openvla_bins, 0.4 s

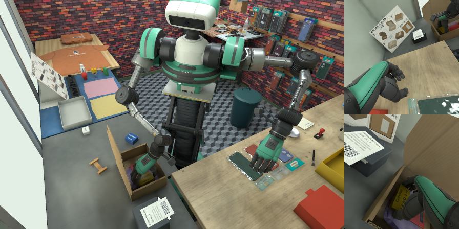R -123 306 938, -2 77 64, -84 33 -43, 70, tips 15 5 124, 21 91 126, 4 91 125, -13 91 122, -27 87 109. L 337 192 801, -4 72 70, 64 -52 57, 28, tips 15 -25 124, 21 -69 125, 4 -68 125, -12 -69 122, -28 -70 109. Base. Camera 869, 2 -77 -63

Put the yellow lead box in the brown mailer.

128 128 128 128 128 128 200 128 121 128 128 133 128 128 133 128 128 132 128 128 129 128 128 128 128 128 128 128 75 128 128 128 128 128 128 128 128 128 128 128 128 128 128 128 128 128 128
